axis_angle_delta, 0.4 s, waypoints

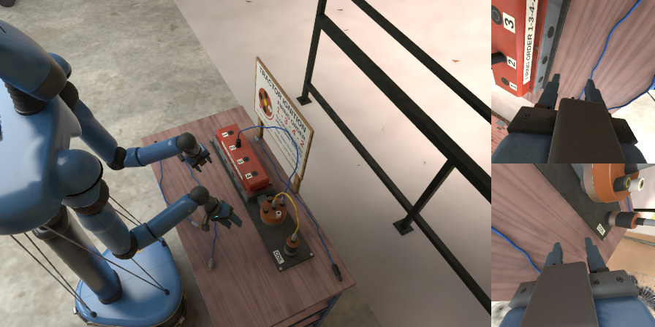R 510 -242 909, 47 -34 -82, 65 -50 58, 45. L 503 61 948, 28 11 -95, -93 -21 -30, 50. Base. Camera 226 -909 2319, 26 53 -81, 90 -43 1

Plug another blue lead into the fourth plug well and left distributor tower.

right position: -6.4 6.4 -1.4; rotation: -0.59 0.51 0.63 25.2
left position: -5.6 10.8 -1.7; rotation: 0.92 0.30 -0.24 20.1
base: 0.0 0.0 0.0
